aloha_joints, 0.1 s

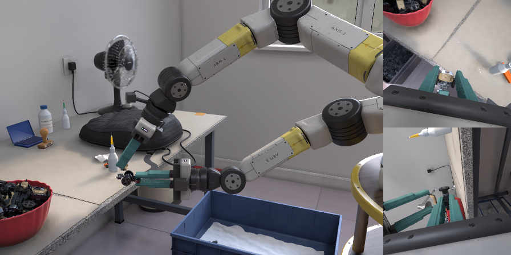R joints -34 111 55 41 120 32 74, 559 628 53, 37 93 0, 0 1 -100, 12. L joints 3 63 -65 91 78 26 152, 571 671 110, 21 51 -83, 93 -38 0, 39. Camera -426 851 507, 89 -34 -29, -36 -93 0
[0.059, 1.103, -1.135, 1.586, 1.362, 0.461, 2.652, 0.35, -0.591, 1.939, 0.951, 0.712, 2.088, 0.553, 1.287, 0.11]

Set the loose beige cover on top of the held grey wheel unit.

[0.042, 1.111, -1.135, 1.599, 1.361, 0.450, 2.670, 0.32, -0.590, 1.939, 0.952, 0.712, 2.090, 0.552, 1.286, 0.08]
